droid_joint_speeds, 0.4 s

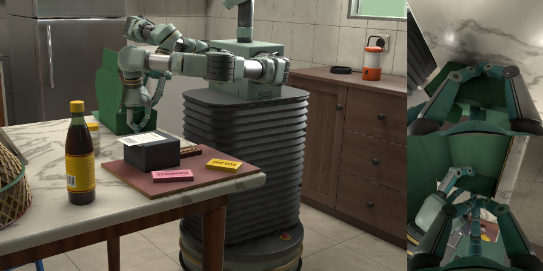R joints 110 5 -92 101 -123 89 103, 494 116 109, 41 24 -88, -81 54 -23, 0, tips 0 -7 148, 8 5 148, -6 5 148. L joints 99 26 -94 78 -106 111 49, 538 121 27, -16 -13 -98, 83 52 -21, 15, tips 0 16 145, -4 3 144, -22 -13 146. Torso joints 137. Base. Camera 1194 1570 453, -51 -81 -27, -85 53 2

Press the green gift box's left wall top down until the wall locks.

[0.00, 0.00, 0.00, 0.01, 0.00, 0.00, 0.00, 1.00, 0.000, 0.002, -0.005, -0.004, -0.004, -0.005, 0.006, -0.002, -0.004, 0.00, 0.00, 0.00, 0.00, 0.00, 0.00, 0.00, 0.91, 0.000, 0.000, 0.000, 0.000, 0.000, 0.000, 0.000, 0.000, 0.000, 0.000, 0.000, 0.000, 0.000]
